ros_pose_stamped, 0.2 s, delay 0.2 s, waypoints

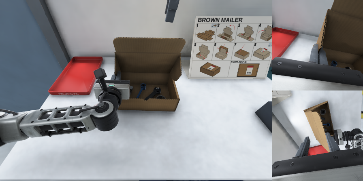R 492 -88 1141, 8 6 -99, -99 14 -7, 48. L 501 75 928, 99 -3 -12, -3 -100 0, 2. Base. Head 0 45. Camera 121 0 1222, 70 0 -71, 0 -100 0
right_pose: {position: {x: 0.4924, y: -0.0883, z: 1.1413}, orientation: {x: -0.657, y: 0.752, z: -0.003, w: 0.050}}
right_gripper: {position: 0.0476}
left_pose: {position: {x: 0.5014, y: 0.0753, z: 0.9280}, orientation: {x: 0.748, y: -0.010, z: 0.664, w: 0.008}}
left_gripper: {position: 0.0023}
base: {forward: 0.0000, left: 0.0000, turn_left: 0.000}
head: {pan: 0.002, tilt: 0.789}

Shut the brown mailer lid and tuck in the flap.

right_pose: {position: {x: 0.5160, y: -0.0334, z: 1.0980}, orientation: {x: -0.703, y: 0.711, z: -0.006, w: 0.011}}
left_pose: {position: {x: 0.5022, y: 0.0757, z: 0.9270}, orientation: {x: 0.752, y: -0.010, z: 0.659, w: 0.004}}
left_gripper: {position: 0.0000}
base: {forward: -0.0001, left: 0.0000, turn_left: 0.000}
